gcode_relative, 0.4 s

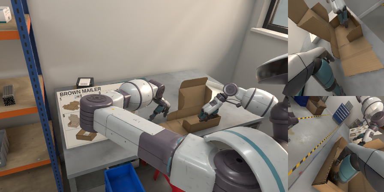R 681 -258 24, 21 2 -98, -4 100 1, 13, tips 21 35 153, 23 82 155, 8 54 93. L 781 30 45, 12 23 -97, -34 93 18, 84, tips 21 13 152, 22 -128 153, 8 -54 93. Base. Camera -126 542 800, 79 -35 -51, -38 -92 6

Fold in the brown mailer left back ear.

T1 G91 G1 X0.0 Y0.0 Z0.0 A0.0 B0.0 C0.0 S26.7
T2 G91 G1 X-30.9 Y-8.0 Z1.0 A0.1 B-0.2 C-7.1 S84.3
